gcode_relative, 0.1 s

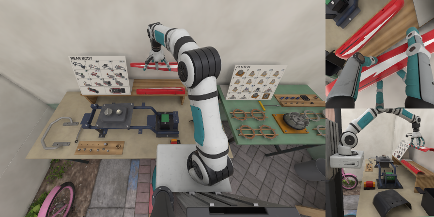R 714 228 399, 20 0 -98, 98 0 20, 73, tips 0 -22 145, 94 -30 143, 33 44 146, -33 45 147, -91 -29 145. Base. Head 0 57. Camera 14 188 906, 54 0 -84, 0 -100 0

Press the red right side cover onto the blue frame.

G91 G1 X-19.6 Y10.8 Z1.1 A0.1 B-2.5 C0.0 S57.8
M100 (middle) 0.8 -0.1 -1.0
M100 (ring) -1.5 -0.4 -1.0
M100 (little) 1.3 -0.4 -0.4
